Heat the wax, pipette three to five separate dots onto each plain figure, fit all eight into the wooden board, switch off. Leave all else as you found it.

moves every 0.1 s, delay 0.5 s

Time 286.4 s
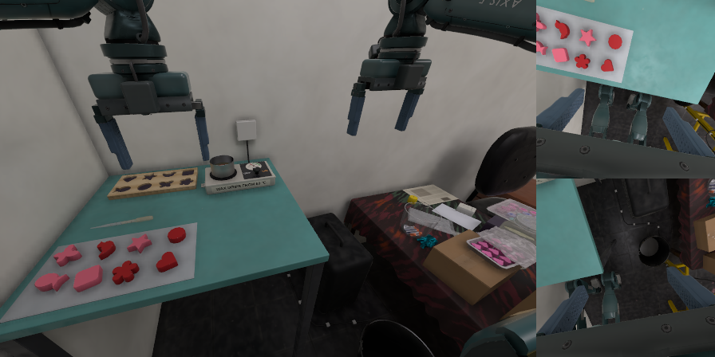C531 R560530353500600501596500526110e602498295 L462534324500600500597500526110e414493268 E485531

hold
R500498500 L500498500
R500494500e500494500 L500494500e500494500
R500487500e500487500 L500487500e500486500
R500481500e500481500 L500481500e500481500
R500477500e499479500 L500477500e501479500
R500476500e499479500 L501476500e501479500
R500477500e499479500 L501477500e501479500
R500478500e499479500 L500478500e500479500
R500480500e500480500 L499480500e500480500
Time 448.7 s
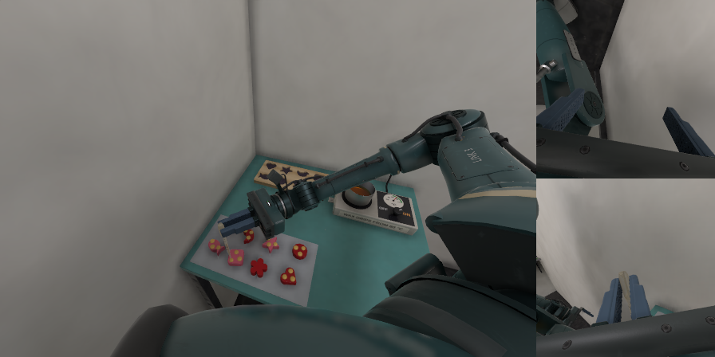C542 R477590311410503457457500590012e588545330 L437698202476581554406466509110e480586156 E473543

hold
R508498499
R517497498
R525499497e522498487
R529501496e527502482
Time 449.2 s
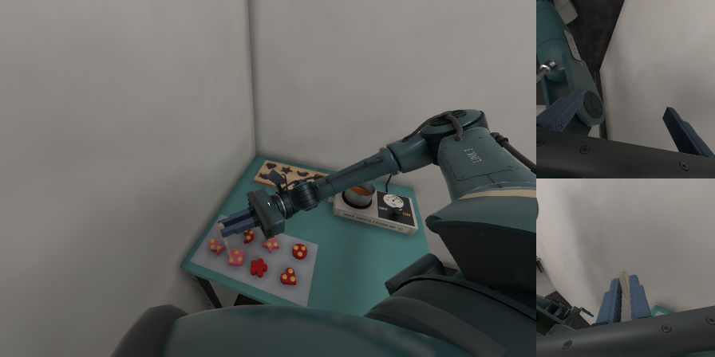C542 R477590311410503457457500590012e588545330 L437698202476581554406466509110e480586156 E473543

R526503496e524503483
R520504497e516501488
R510502498e507501494
hold
hold
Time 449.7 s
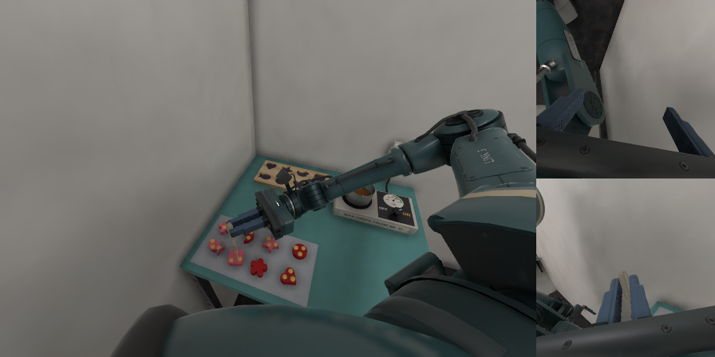C542 R485590310410503457457500590012e597544325 L437698202476581554406466509110e480586156 E473543

hold
R500500500500500500508
hold
hold
hold
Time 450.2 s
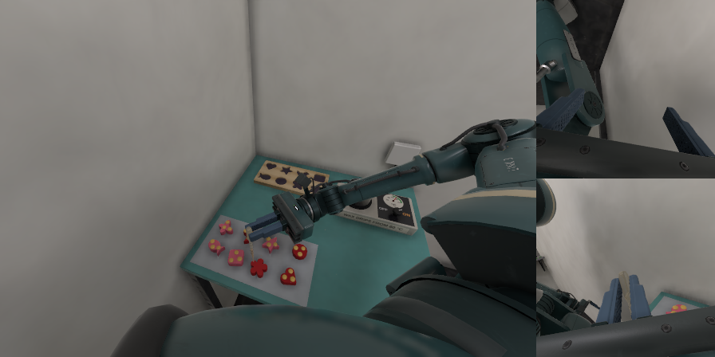C542 R492591309410503457456500590012e601545321 L437698202476581554406466509110e480586156 E473543

hold
R500500500500500500509
hold
hold
hold
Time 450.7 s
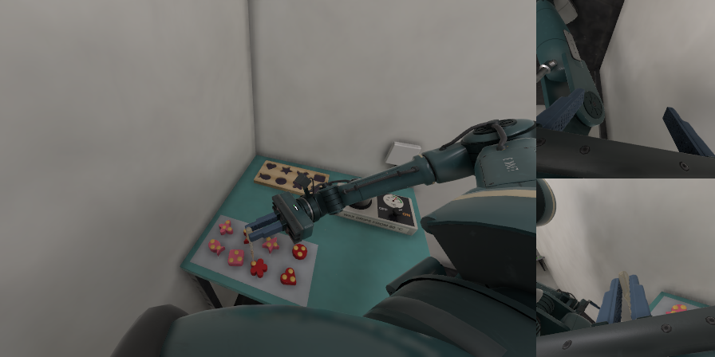C542 R492591309410503457456500590012e601545321 L437698202476581554406466509110e480586156 E473543

hold
R504500502
R509500503
R511501504
R509501503
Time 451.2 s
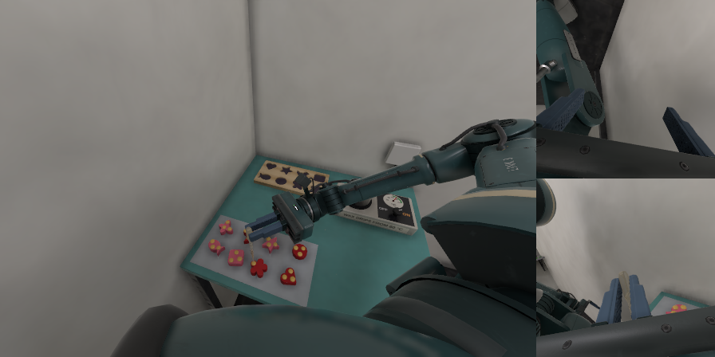C542 R492591309410503457456500590012e601545321 L437698202476581554406466509110e480586156 E473543

R505500502
R502500501
hold
hold
R500500500500500500508
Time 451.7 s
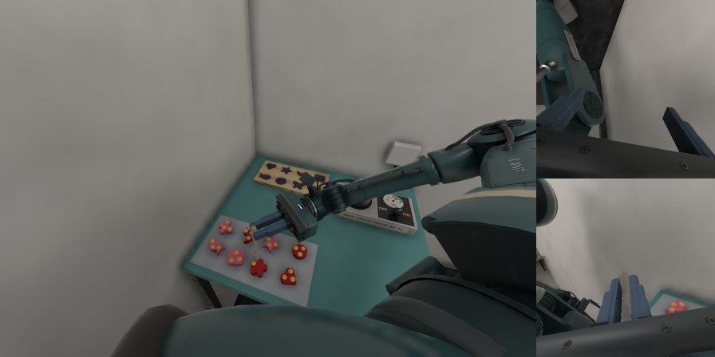C542 R496591311410503457457500590012e604544319 L437698202476581554406466509110e480586156 E473543

hold
hold
hold
hold
R500500500500500500509
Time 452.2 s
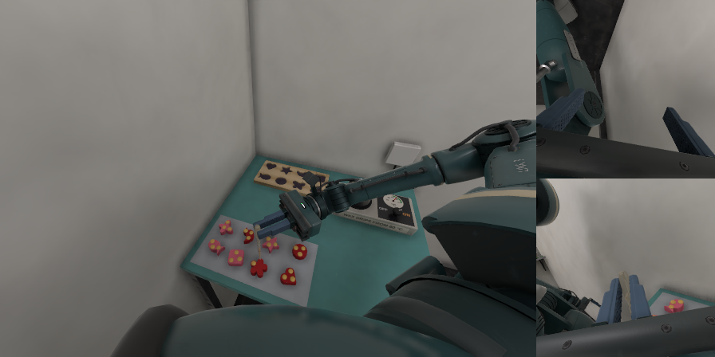C542 R497591311410503456456500590012e604544319 L437698202476581554406466509110e480586156 E473543

hold
hold
hold
hold
R499500495
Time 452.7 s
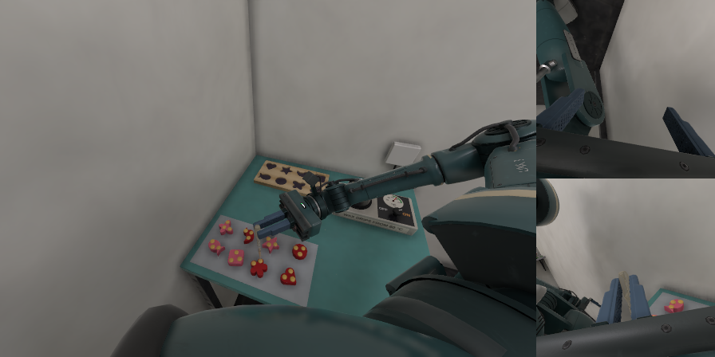C542 R497591311410503456456500590012e604544319 L437698202476581554406466509110e480586156 E473543

R498500490
R498500488
R498499489
R499499493
hold
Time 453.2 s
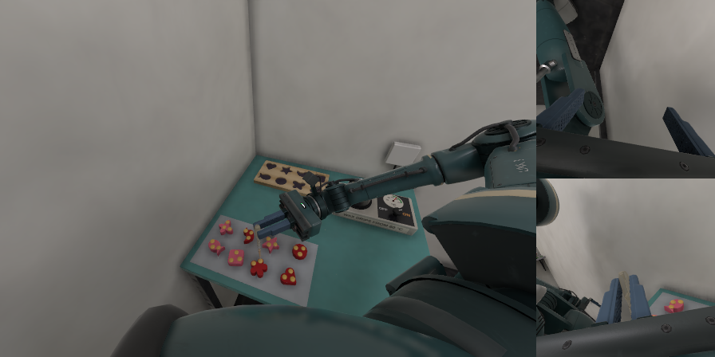C542 R497591311410503456456500590012e604544319 L437698202476581554406466509110e480586156 E473543

hold
hold
R500500500500500500508
hold
hold
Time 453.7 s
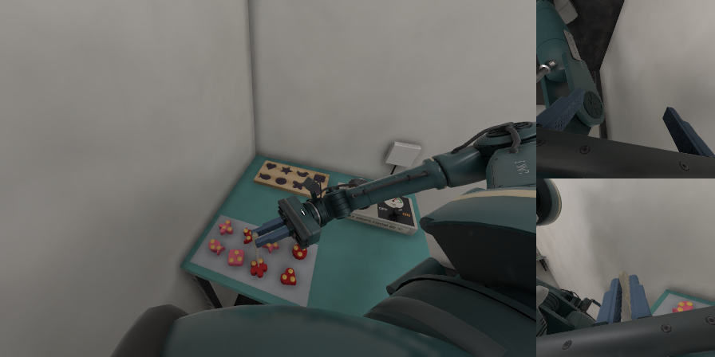C542 R496591306410503457457500590012e605545318 L437698202476581554406466509110e480586156 E473543

hold
hold
R500500500500500500509
hold
hold
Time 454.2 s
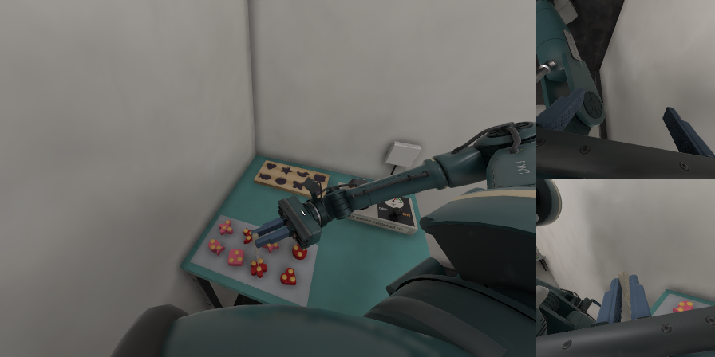C542 R496591306410503457457500590012e605545318 L437698202476581554406466509110e480586156 E473543

hold
hold
R507494505
R516486511
R525478518
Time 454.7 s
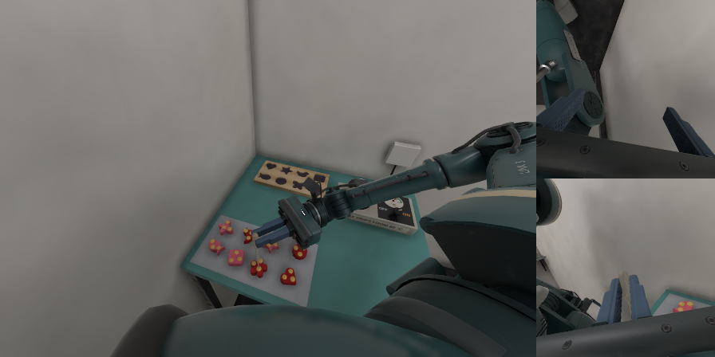C542 R496591306410503457457500590012e605545318 L437698202476581554406466509110e480586156 E473543

R532472523
R535471525
R537471526500501501500
R538476528500504501500
R541482530500507500500
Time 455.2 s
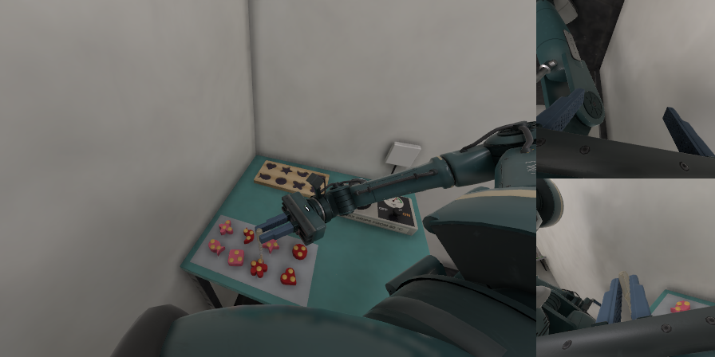C542 R501587309410503457457500590013e611542313 L437698202476581554406466509110e480586156 E473543

R544488532499510500500
R546493533500512500500
R546497533500513501500
R546500534500515501500
R546501534500515500500
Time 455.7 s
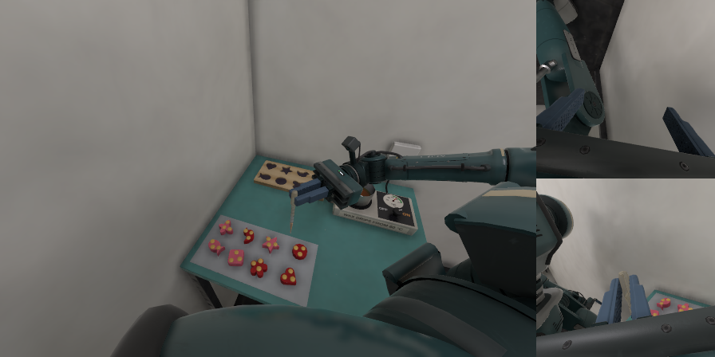C542 R521573324408504461461500592013e622540297 L437698202476581554406466509110e480586156 E473543

R547500534500515500500
R547500534500515500500e502502492
R547501534500515500500e501503496
R543503532500514500500e500501500
R537507528500512500500e498500505
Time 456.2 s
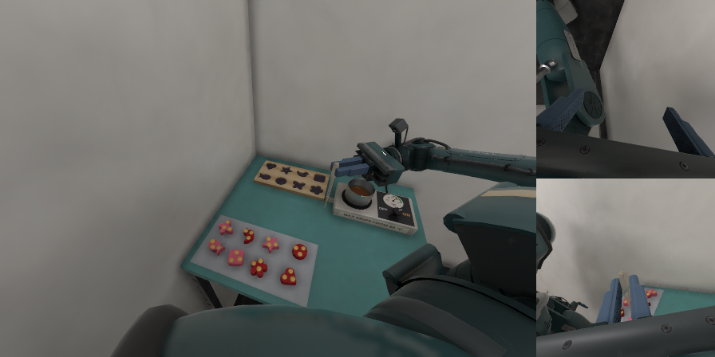C542 R546570342401503484484500599013e627540286 L437698202476581554406466509110e480586156 E473543

R523514518500508500500
R511518508500504500500
R503513502
hold
hold
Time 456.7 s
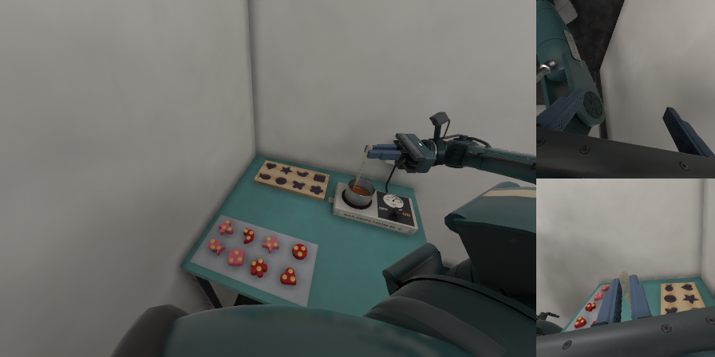C542 R570570360401503511511500599012e627540285 L437698202476581554406466509110e480586156 E473543

hold
R500500500500500500504
hold
R499500500500500500504
hold
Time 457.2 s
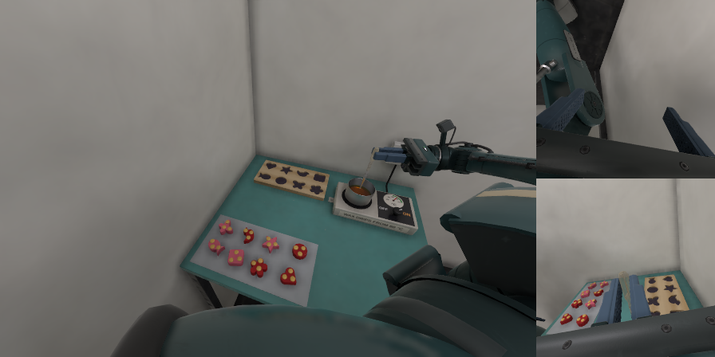C542 R575576364401503516516500599012e626540288 L437698202476581554406466509110e480586156 E473543

R500500500500500500504
hold
hold
hold
R499488500501500500507
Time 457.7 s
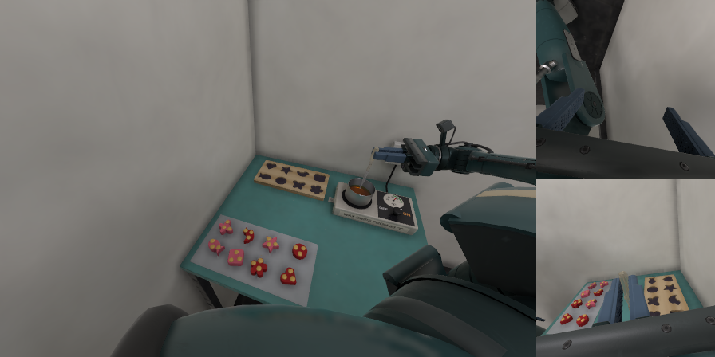C542 R575576364401503516516500599010e626540288 L437698202476581554406466509110e480586156 E473543

R496477498502498499500
R487482491507492498507
R477495483512487497500
R471504479516483496500
R470508477518481495500
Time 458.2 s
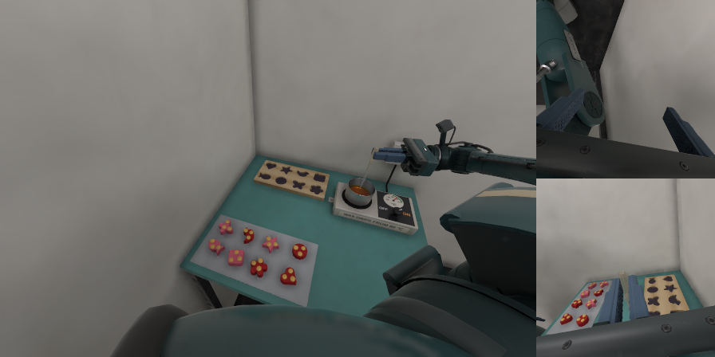C542 R575576364401503516516500599010e626540287 L437698202476581554406466509110e480586156 E473543

R470511476518479495500
R472513477518480495500
R474514478518480495500
R475515479518480495500
R477517480519480495500
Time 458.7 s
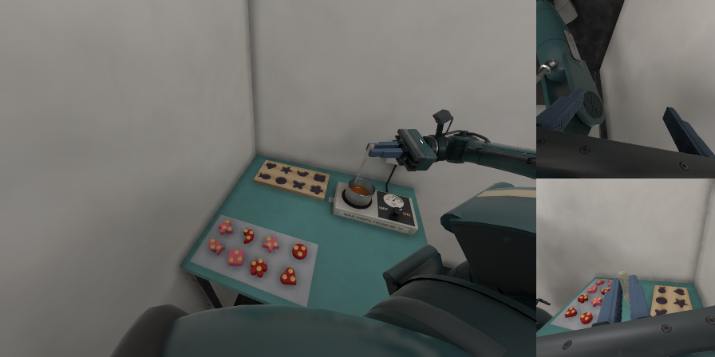C542 R564571356400507496495480598011e625539289 L437698202476581554406466509110e480586156 E473543

R479518481518481495500
R481518483518481495500
R482519485518480495500
R483521487519480495500
R484521489519480495500
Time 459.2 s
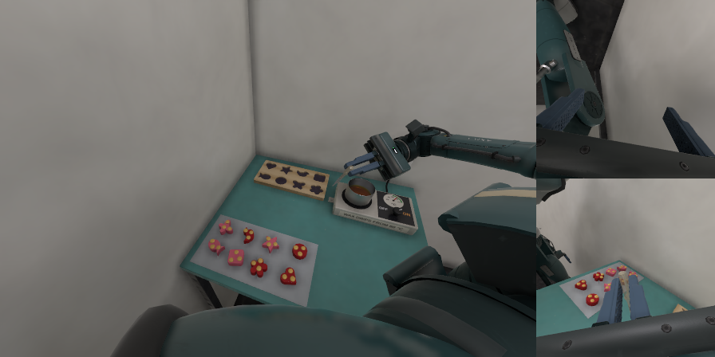C542 R550579344409523464458451576011e622539297 L437698202476581554406466509110e480586156 E473543

R485521491518480495500e488496518
R486521494518481495500e487495519
R487521496519481495500e487496517
R487521498518481495500e486498517
R487521501518481495500e484497518
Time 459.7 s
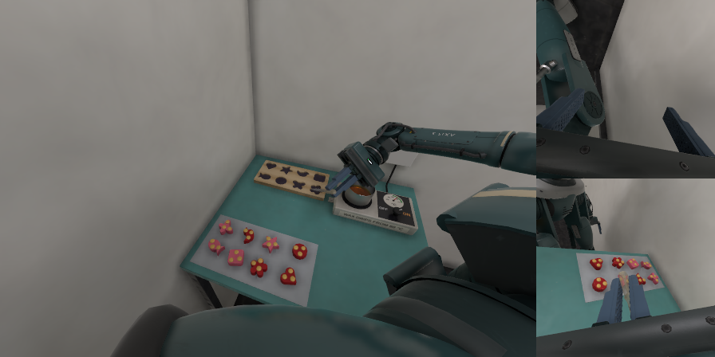C542 R540589335430547446431436534011e616539306 L437698202476581554406466509110e480586156 E473543

R487521503519480495500e482496517
R487521505519480495500e480496518
R485521508518481495500e478496519
R484521511518481495500
R483521513519480495500
